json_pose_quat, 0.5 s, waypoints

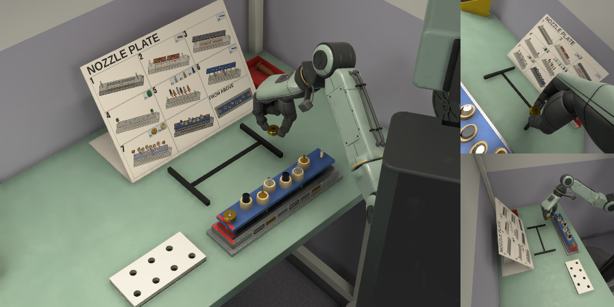R 459 383 126, 1 0 -100, 25 97 0, 10, tips 20 37 148, 21 78 150, 8 54 76, -13 52 67. Base. Camera -728 100 1235, 68 22 -70, 30 -96 -2
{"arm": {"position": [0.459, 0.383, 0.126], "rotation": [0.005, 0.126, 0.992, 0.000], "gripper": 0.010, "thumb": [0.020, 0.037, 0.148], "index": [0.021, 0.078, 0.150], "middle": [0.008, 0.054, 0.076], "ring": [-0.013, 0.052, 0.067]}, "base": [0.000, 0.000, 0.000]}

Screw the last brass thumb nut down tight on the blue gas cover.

{"arm": {"position": [0.459, 0.300, 0.130], "rotation": [0.001, -0.051, 0.999, 0.000], "gripper": 0.000, "thumb": [0.020, 0.046, 0.146], "index": [0.022, 0.068, 0.147], "middle": [0.008, 0.053, 0.077]}}
